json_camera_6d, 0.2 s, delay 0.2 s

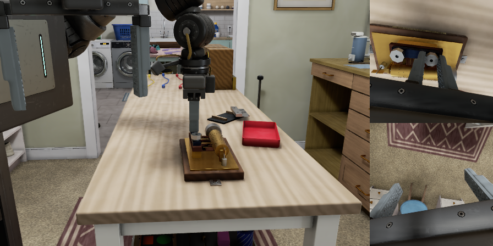R -103 -34 334, 0 95 30, 89 -14 43, 110. L 21 3 753, 0 95 30, 4 -30 95, 22. Camera 307, 0 -95 -30
{"right": {"position": [-0.103, -0.034, 0.334], "rotation": [-0.457, -0.265, 0.849, 0.889, -0.141, 0.435], "gripper": 0.110}, "left": {"position": [0.021, 0.003, 0.753], "rotation": [-0.999, -0.010, 0.036, 0.038, -0.300, 0.953], "gripper": 0.022}}

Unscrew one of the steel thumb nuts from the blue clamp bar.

{"right": {"position": [-0.103, -0.034, 0.334], "rotation": [-0.457, -0.265, 0.849, 0.889, -0.141, 0.435], "gripper": 0.110}, "left": {"position": [0.021, 0.003, 0.753], "rotation": [-0.732, 0.204, -0.650, -0.681, -0.219, 0.698], "gripper": 0.014}}
